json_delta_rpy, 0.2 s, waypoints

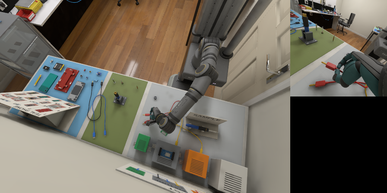R 528 -230 52, 19 -40 -90, -97 -22 -10, 0, tips 15 33 90, 16 46 91, 6 38 53. Base. Camera 729 -140 900, -34 -18 -92, -31 95 -7

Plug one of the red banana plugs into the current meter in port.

{"arm": {"position": {"x": 13.1, "y": 41.7, "z": 19.1}, "rotation": {"roll": -0.4, "pitch": 0.9, "yaw": 9.2}, "thumb": {"thumb_x": 1.2, "thumb_y": 6.4, "thumb_z": -3.3}, "index": {"index_x": 0.9, "index_y": -6.2, "index_z": -3.4}, "middle": {"middle_x": 0.0, "middle_y": 0.1, "middle_z": 0.0}}, "base": {"forward": -0.1, "left": 0.0, "turn_left": 0.0}}
